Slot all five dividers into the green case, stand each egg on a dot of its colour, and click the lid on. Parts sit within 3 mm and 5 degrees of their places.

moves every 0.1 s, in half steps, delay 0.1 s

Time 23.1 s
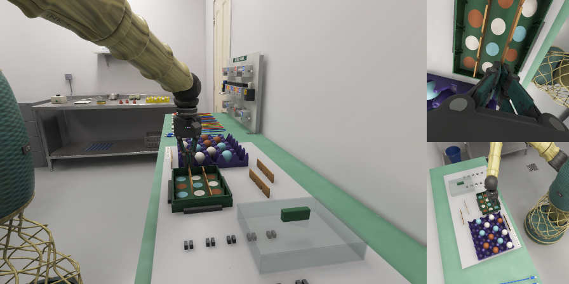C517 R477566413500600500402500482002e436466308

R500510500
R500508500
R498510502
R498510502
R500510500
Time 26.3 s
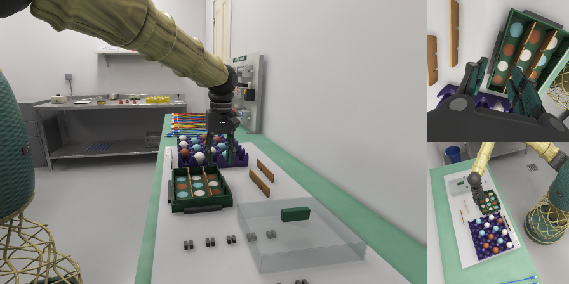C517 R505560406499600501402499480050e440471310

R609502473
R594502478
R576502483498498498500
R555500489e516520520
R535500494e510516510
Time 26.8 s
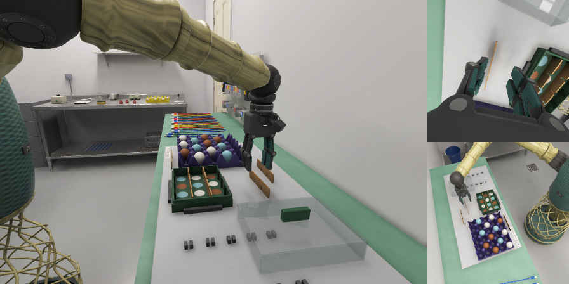C517 R531561400499600500403499477050e447478318

R517500495e503504506
R504500499500500498500
R498498502
hold
hold
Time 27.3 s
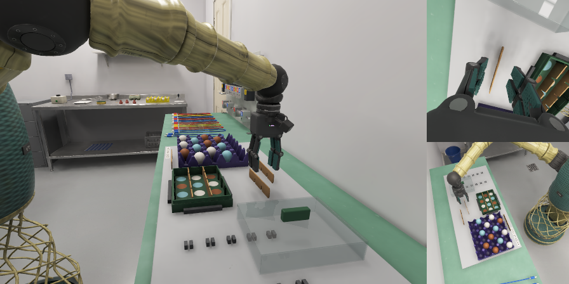C517 R534560399500600500403500477050e448480320

hold
R498514502500500500470
R499530504500498500500
R499540504
R498540502
R498536500
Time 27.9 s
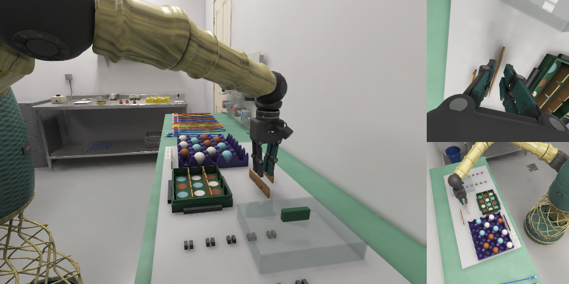C517 R535566399500600500403500476020e449481321

R498530502
R498526502e506516497
R498522500
R500512500
hold
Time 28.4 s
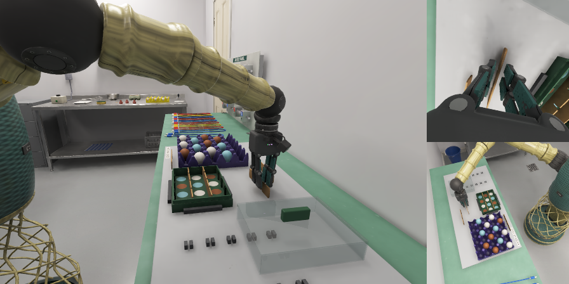C517 R534575399500600500403500476020e451485321

R498498502
R498498500500500498480
hold
R500500500500500500500
hold
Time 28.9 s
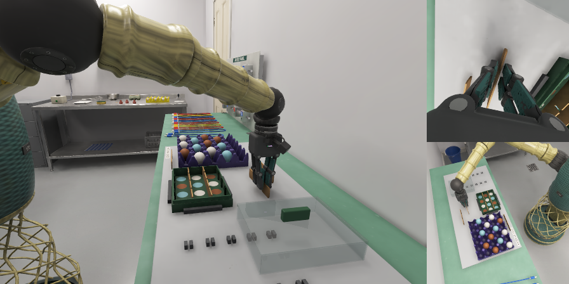C517 R534575399501600500403500476004e451485320

hold
hold
R498480502
R496460503500494500500
R477450508500472500500
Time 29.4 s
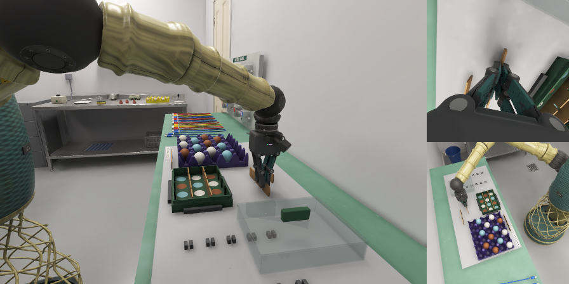C517 R534572399500600500403500476002e450484321

R456456514500446500500e485488474
R438468519500434500500e486494468
R429484522500432502500e486496468
R429490522500432502500e487496474
R431494522500434502500e490500475
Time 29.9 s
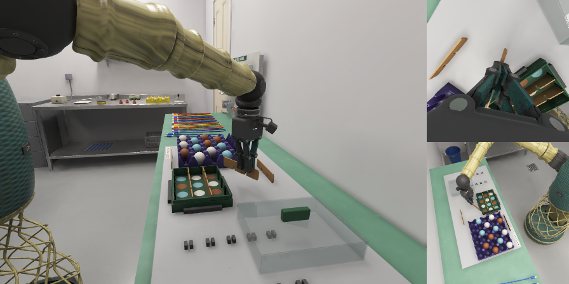C517 R520564404501600500429501430002e446481314

R431498522500438502500e492502477
R433500522500438502500e493502481
R431500522500436502500e493504483
R431500522500436502500e493504483
R437498521500442500500e496502487
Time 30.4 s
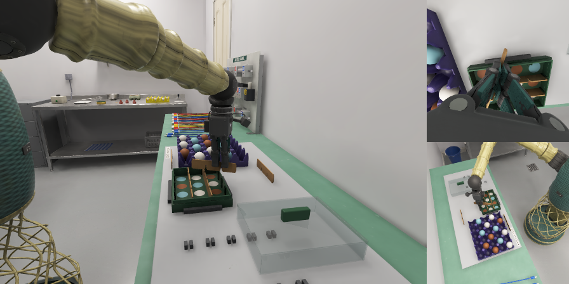C517 R501564409500600500482500402002e444481308

R448498517500452500500
R464502512500466502500
R477502508500478502500
R489500504
hold
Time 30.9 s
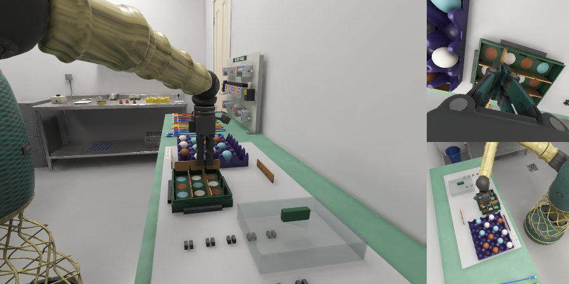C517 R490564413500600500517500401002e443481306

hold
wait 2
R500502500
R498506500500498500500
R498510500
R498510500
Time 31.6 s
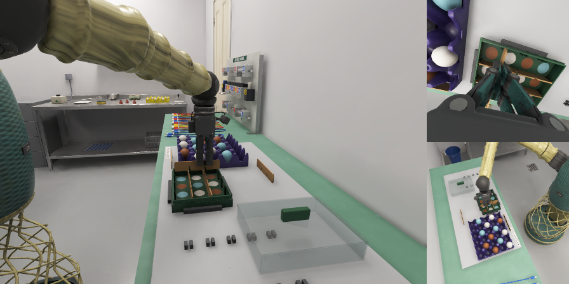C517 R490565413500600500517500402002e443481306

R498510500
R498510500
R498510500
R498510500
R498512502
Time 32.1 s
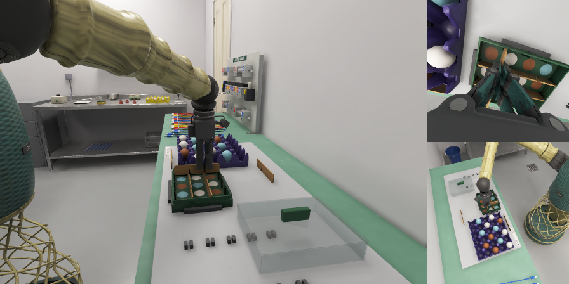C517 R490568413500600500518500402002e444482306

R500512502
R500512502
R500512500
R500512500e503512495
R500510500
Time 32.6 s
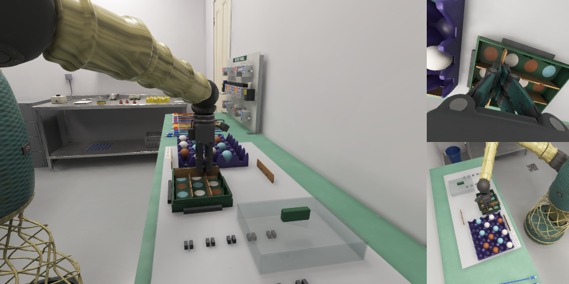C517 R490571413500600500518500402002e444483307

R500510500
R498510502
R498510502
R500510502
R500508500
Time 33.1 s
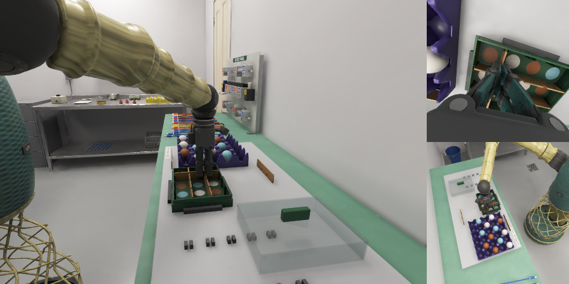C517 R490574413500600500518500402002e445485307

hold
R500500500
hold
hold
hold
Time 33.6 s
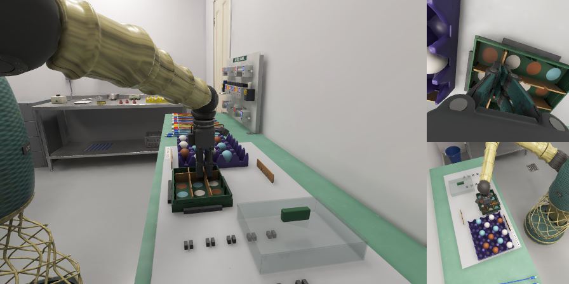C517 R490574413500600500518500402002e445485307

hold
hold
R500500500500500500514
hold
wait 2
R498498502
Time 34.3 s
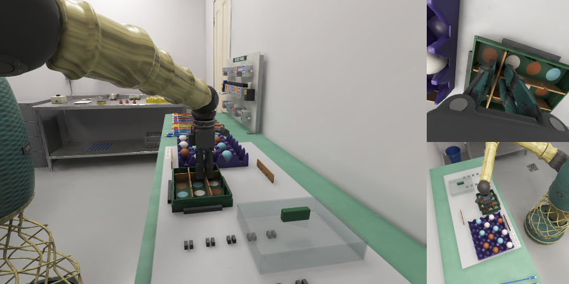C517 R490574413500600500518500402020e445485306

hold
hold
hold
R500478500
R502458502500504500500
R521444505500526500500
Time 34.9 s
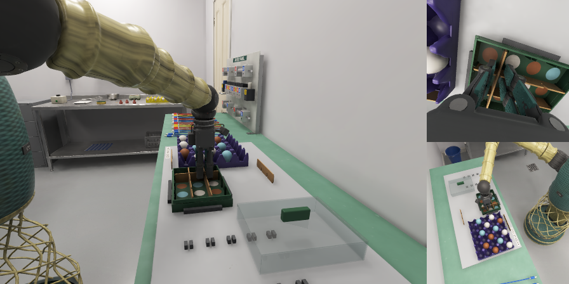C517 R490573413500600500518500402020e445484306

R544444509500550500530e499476520
R569460513500566500500e508482537
R584478516500572500500e515486550
R590490517498572500500e518492558
R590496517498572498500e521496561
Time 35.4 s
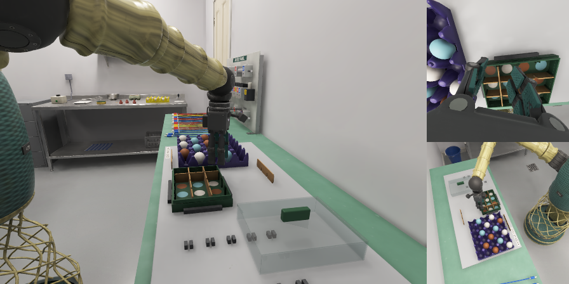C517 R504561415499600501471500404050e446479314

R590500517500574498500e521500563
R590500515500574498500e522504567
R588502515500572498500e520508568
R584502516500568498500e520510568
R573500512500558498500e516510560
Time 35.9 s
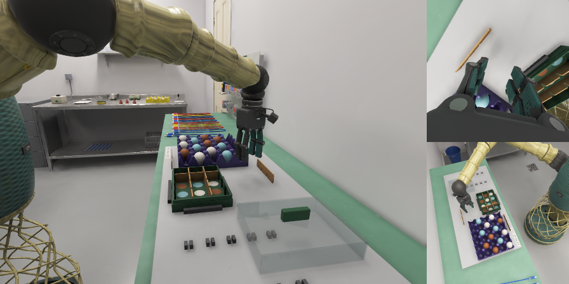C517 R526560419499600500421499439050e451479332

R558500508500546498500e515512550
R540500507500534498500e510512537
R525500506500522498500
R513502502500510498500
R504500501
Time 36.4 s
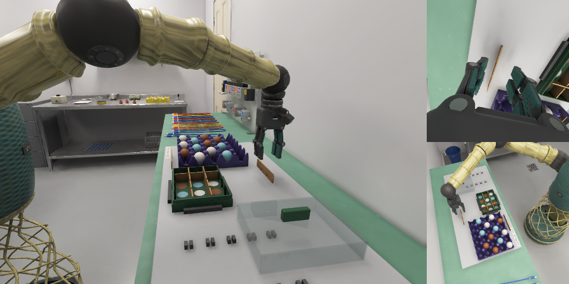C517 R543560422499600501402499482050e455483344

R500498502500500498500
hold
hold
R498500500
hold
hold
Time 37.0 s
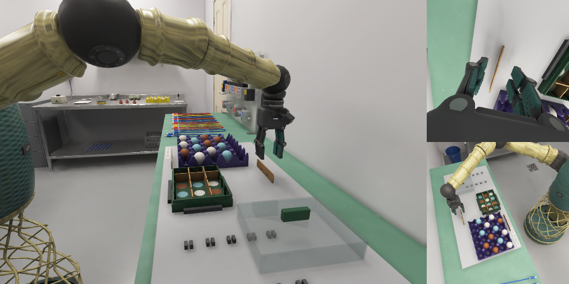C517 R544560422500600500402500483050e455482344

R500514500500500500470
R500530498
R500540498
R500540500
R498536502
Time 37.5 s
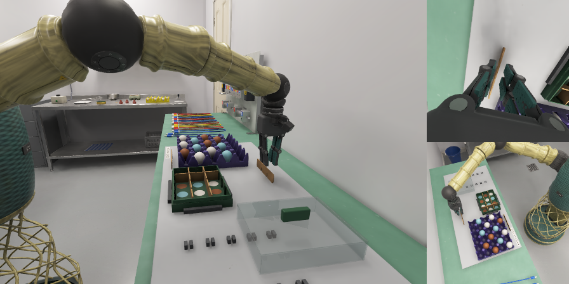C517 R544567421500600500401500483020e455484344

R498532502
R498526500e508516499
R500522500
R500512500
R498504500
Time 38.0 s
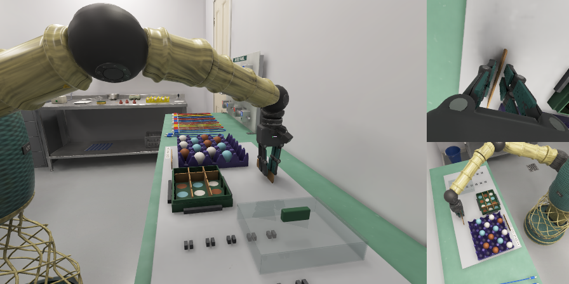C517 R544575421500600501402500483020e457488345

hold
hold
R500498500498500500480
hold
hold
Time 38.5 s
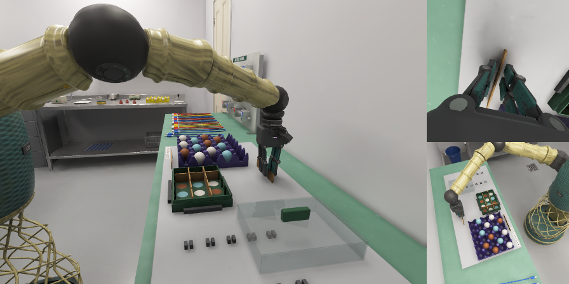C517 R544575421500600500402500483014e457488345

hold
hold
hold
R498478502
R500454500
R500430500
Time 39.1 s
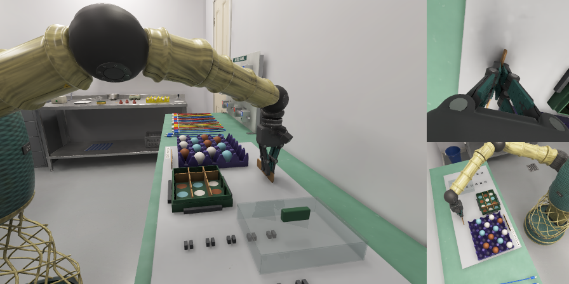C517 R544573421500600500402500483002e457488345

R494422499500496500500e488472492
R472440493500478500500
R450466480500458500500
R430486469500440502500
R415494466500430502500e477490411
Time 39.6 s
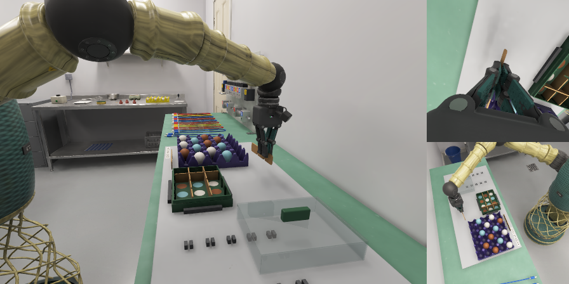C517 R538558419501600500406501467002e453479338

R410498463500424502500
R408498463500424502500
R408500463500424502500e471504416
R409502465500424502500e474512419
R413504464500426502500e475516425
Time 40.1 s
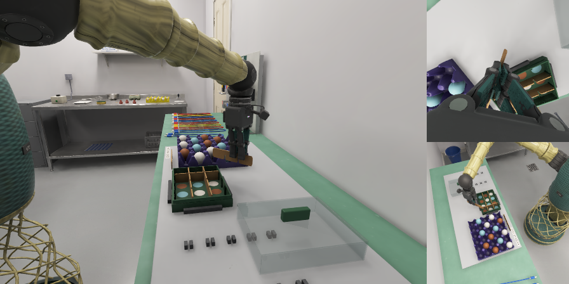C517 R514558410501600500449501414002e445477314

R417510465498430502500e476518433
R431516473498440502500
R446520481500452502500
R467524487500466502500
R485522492500476502500
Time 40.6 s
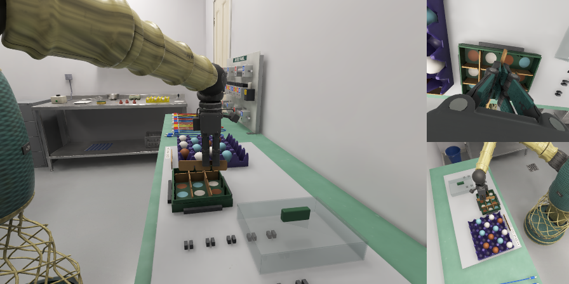C517 R494561402501600500506500400002e439482298

R494512499
hold
hold
hold
R500500500
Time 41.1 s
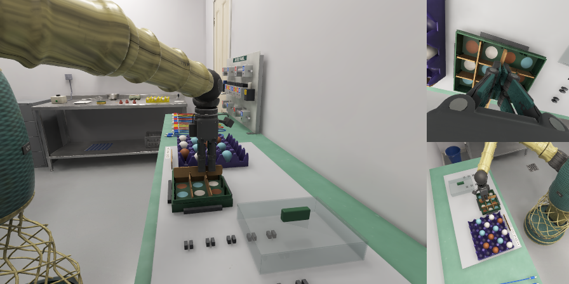C517 R492564400500600500517500401002e439483296

hold
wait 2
R498502502500498500500
R500506502
R500510502
R500512502
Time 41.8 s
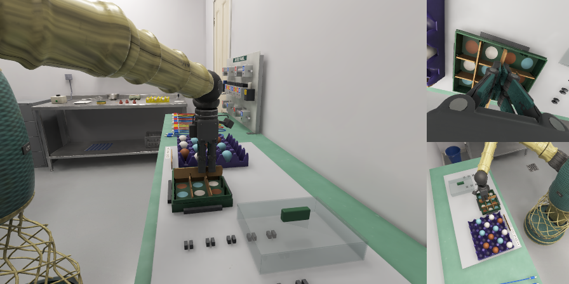C517 R492565401500600500518500402002e439483296

R500510500498498500500
R498510500
R498510502500500500500
R500512502
R500510500
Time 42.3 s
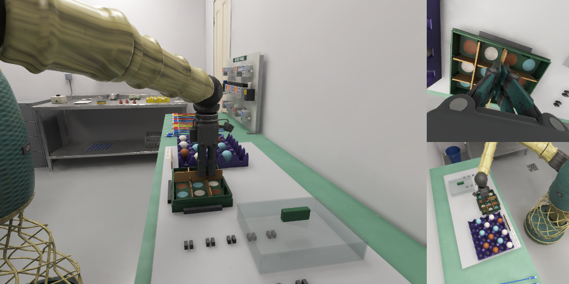C517 R492568401500600500518500402002e440484297

R500500500
hold
hold
hold
hold
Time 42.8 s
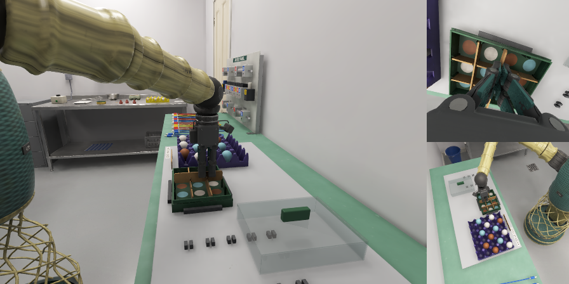C517 R492568401499600500518500402002e440484297

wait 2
R498498500
hold
R498502500
R498506500
R498510500
R500510500
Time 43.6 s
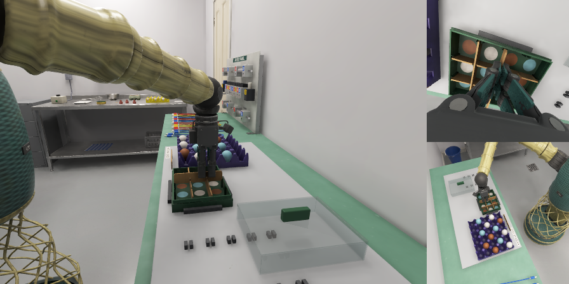C517 R492569401500600500518500402002e440484297

R500510502
R498510502
R498510500
R498508500
R500508500
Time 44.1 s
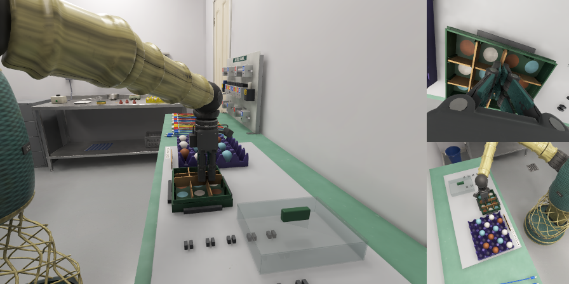C517 R492572401500600500518500402002e440485297

R500510502
R498510502
R498508500
R500504500
R500504500
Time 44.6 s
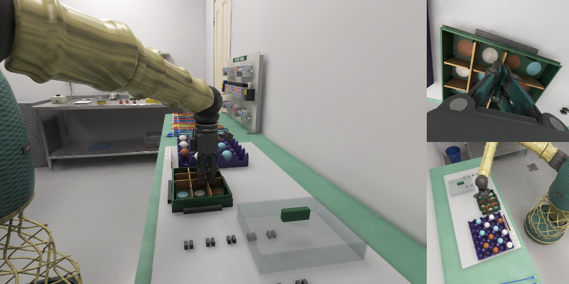C517 R492574401500600500518500402002e441486297

hold
hold
R500500500500500500500
hold
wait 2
R500500502500500500514
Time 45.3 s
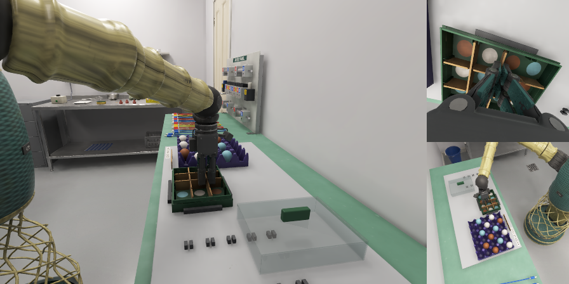C517 R492574401500600500518500402002e441486297

hold
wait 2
R498498500
hold
hold
R498480500
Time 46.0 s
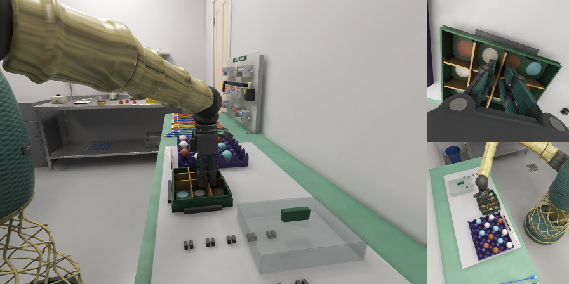C517 R492574401500600500518500402020e441486297

R497458505498504500500
R485442521498524500500
R472442539500548500530e496464523
R457456560500564500500e500460536
R444476575500572500500e505454554
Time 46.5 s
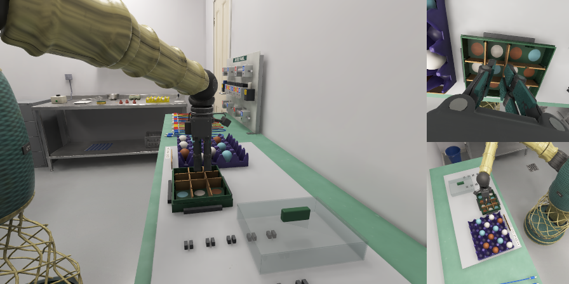C517 R488562406500600500493500400026e439479299

R439488583500574500500e507452566
R438494586500574502500e506452572
R437498584500576502500e505452576
R439498583500576500500e501452579
R441500581500572500500e498454582
